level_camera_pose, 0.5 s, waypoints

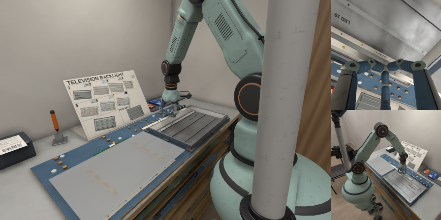R 36 368 830, 3 100 2, -63 3 -78, 11, tips 0 -13 130, 12 6 132, -13 6 132. Base. Camera 440, 1 37 93, 100 -1 0
R509592457503600502437503422011t500500500i500500500m500500500 B500500500

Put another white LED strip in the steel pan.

R534593465504600503437505422000t500500501i496499498m504499498
